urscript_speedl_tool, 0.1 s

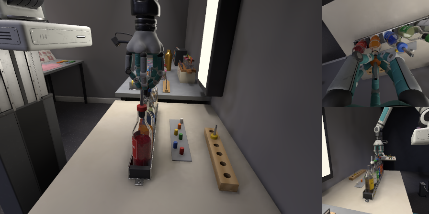R -42 140 514, 0 100 0, 96 0 29, 21, tips 0 -19 147, 18 -5 147, 11 15 147, -11 15 146, -17 -5 147. Base. Camera 401, 2 39 92, 100 -4 0

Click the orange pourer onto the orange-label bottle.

speedl(in_tool([0.000, 0.001, 0.030, 0.00, 0.00, 0.00]), a=5)
rq_move(245)
set_thumb([0.000, 0.000, 0.000])
set_index([0.000, 0.000, 0.000])
set_middle([0.000, 0.000, 0.000])
set_ring([0.000, 0.000, 0.000])
set_little([0.000, 0.000, 0.000])
set_base([0.000, 0.000, 0.00])
